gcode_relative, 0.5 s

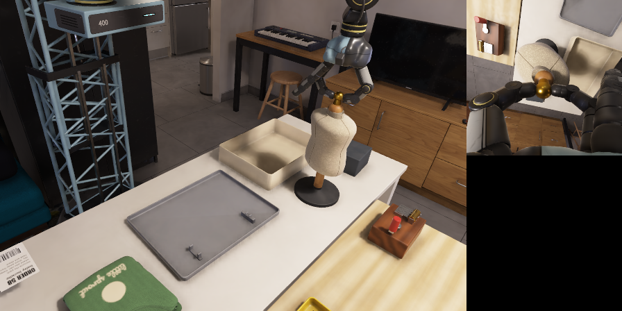R 934 138 341, 1 1 -100, -100 -1 -1, 21, tips 0 -25 157, 30 113 167, 0 20 159, -30 115 165. Camera 1141 -763 717, -43 71 -55, 84 54 4

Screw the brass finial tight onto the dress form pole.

G91 G1 X1.0 Y0.1 Z-0.9 A0.3 B0.2 C-48.4 S6.2
M100 (index) 0.0 -7.3 4.3
M100 (ring) 0.0 -12.6 7.5
